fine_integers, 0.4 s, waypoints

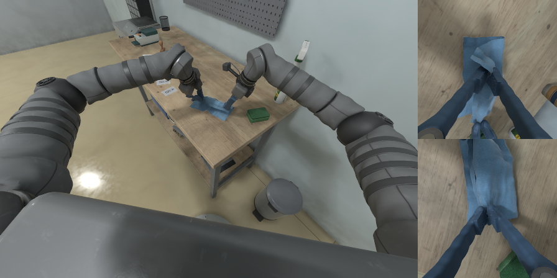R 613 9 962, 17 34 -93, 95 -30 6, 1. L 644 149 970, 45 -14 -88, 84 -27 47, 1. Camera 91 12 1416, 57 9 -82, 16 -99 0
61250,881,96225,-23508,-17393,-5075,120,64388,14944,97047,21971,16070,4062,126

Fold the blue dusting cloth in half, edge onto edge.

61275,864,96254,-23511,-17389,-5066,0,64394,14950,97048,21967,16075,4070,0
